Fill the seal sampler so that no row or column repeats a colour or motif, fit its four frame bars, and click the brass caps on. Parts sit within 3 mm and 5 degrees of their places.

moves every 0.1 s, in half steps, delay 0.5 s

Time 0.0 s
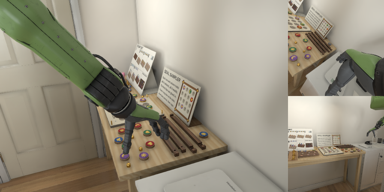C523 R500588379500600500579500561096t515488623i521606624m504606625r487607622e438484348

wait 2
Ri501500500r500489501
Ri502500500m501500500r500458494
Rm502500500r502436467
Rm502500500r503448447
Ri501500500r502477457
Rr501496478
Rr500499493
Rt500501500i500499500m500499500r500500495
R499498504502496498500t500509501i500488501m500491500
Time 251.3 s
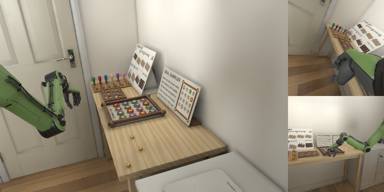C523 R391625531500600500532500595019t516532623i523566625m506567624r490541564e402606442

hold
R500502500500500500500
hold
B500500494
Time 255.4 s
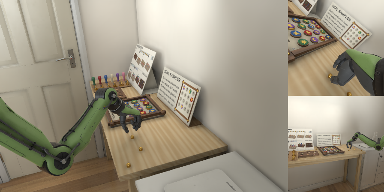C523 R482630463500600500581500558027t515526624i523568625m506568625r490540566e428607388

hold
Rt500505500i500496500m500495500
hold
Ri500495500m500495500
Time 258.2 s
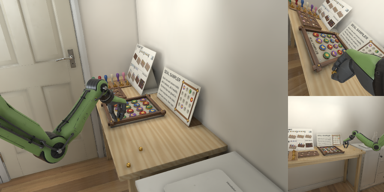C523 R462622483500600500555500583007t515534625i523556625m506556625r490541557e417605405

R498512500500500500500
R500508500
R500504500
R500502500
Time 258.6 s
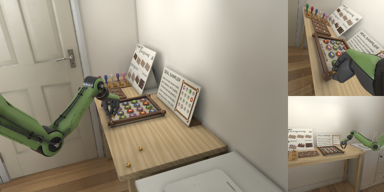C523 R456623490500600500546500589007t515534625i523556625m506556625r490542556e413604409

hold
hold
hold
hold
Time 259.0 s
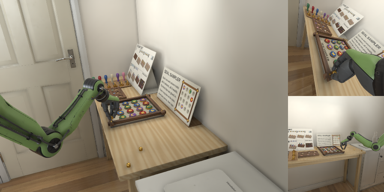C523 R456625490500600500546500589007t515534625i523556625m506556625r490542556e413604409

R500500498
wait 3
R496506503498498500500
R491512506498496500500
R493512506
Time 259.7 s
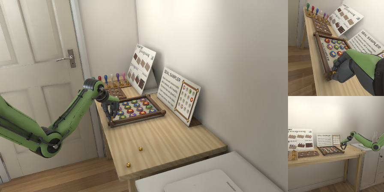C523 R456625489500600500546500589007t515534625i523556625m506556625r490542556e413604408

R496510503
R500510500
R500510500t500515495m499492497r500501500
R500508500
R500506500
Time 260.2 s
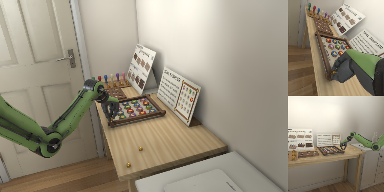C523 R455627490500600499545500589007t515534625i523556625m506556625r490542556e412604409

R500504500
hold
hold
Rt500508498i500496499m500496498
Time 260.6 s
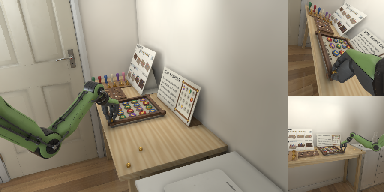C523 R455629490500600500545500589007t515534625i523556625m506556626r490543556e412605408

Rt500499500i500499500m500499500
Rt500498500i500502500m500502500
Rt500497500i499503500m500503500
Rt500497500i500504500m500504500
Rt500493500i500509500m500509500r500499502
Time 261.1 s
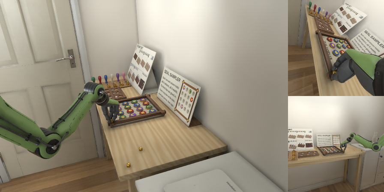C523 R455629490500600500545500589007t515534625i523556625m505556626r490543556e412605408

Rt500496500i500507500r500498506
Rm501505499r500497507
Ri500501500r500498506
Rr500499504
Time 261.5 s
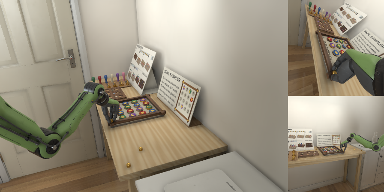C523 R455629490500600500545500589014t515531625i523560626m505559626r490543556e412605408

R500496500r500500503
R500490500
R500484500
R500484500
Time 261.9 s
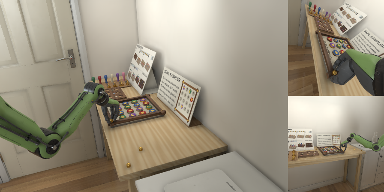C523 R455629490500600500545500589025t514526625i523566626m506566625r490540563e412605408

R500488500
R500492500
hold
hold
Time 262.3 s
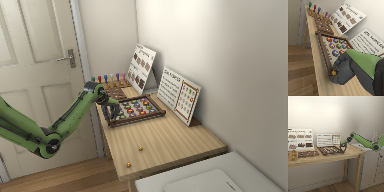C523 R455627490500600500545500589025t515526625i523566626m506567625r490540566e412604409

R500500498
hold
hold
Rt500507499i500494499m500495500
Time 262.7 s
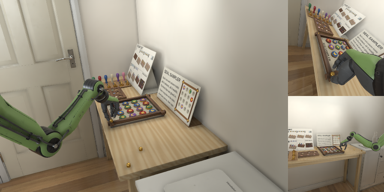C523 R455625490500600500545500589025t515526625i523566626m506567625r490540566e412604409

hold
Ri500494500m500495500
Rt500504500i500496500m500495500
Ri500496500m500495500
Rt500503500i500495500m500495500
Rt500504500i500496500m500495500
Rt500504500i500495500m500495500
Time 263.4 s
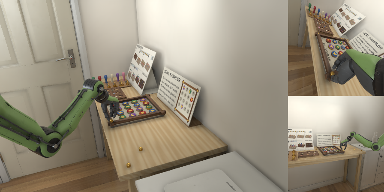C523 R455626490500600500545500589015t515532624i523561625m506562625r490540566e412604409

Rt500504500i500495500m500495500
Rt500504500m500496500
R500502500t500504500
R500506500t500501500
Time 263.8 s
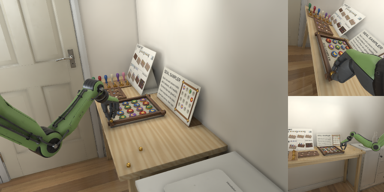C523 R455626490500600500545500589006t515535624i523556625m506557625r490540566e412604409

R500510500t501506498i499496499m500496498r500500499
R500512500t501512496i499493498m499494497r500500497
R500514500
R498516498t501508497i499496498m499497499r500500497
